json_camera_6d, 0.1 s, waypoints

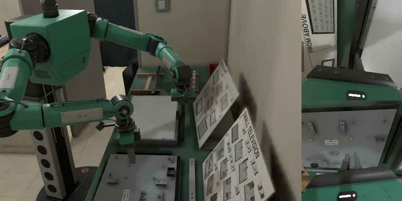R -66 212 1121, 16 91 38, -4 -38 93, 14. L 159 59 1511, 6 89 45, -99 0 13, 17. Base. Camera 814, -5 -89 -46
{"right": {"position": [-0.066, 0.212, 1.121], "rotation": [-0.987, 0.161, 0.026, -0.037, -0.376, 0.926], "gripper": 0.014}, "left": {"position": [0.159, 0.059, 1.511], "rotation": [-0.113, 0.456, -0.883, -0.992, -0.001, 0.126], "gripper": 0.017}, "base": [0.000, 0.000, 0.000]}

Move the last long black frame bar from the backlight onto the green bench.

{"right": {"position": [-0.056, 0.197, 1.148], "rotation": [-0.928, 0.351, -0.126, -0.215, -0.226, 0.950], "gripper": 0.014}, "left": {"position": [0.170, 0.090, 1.516], "rotation": [-0.118, 0.449, -0.886, -0.991, -0.001, 0.131], "gripper": 0.000}, "base": [0.000, 0.000, 0.000]}
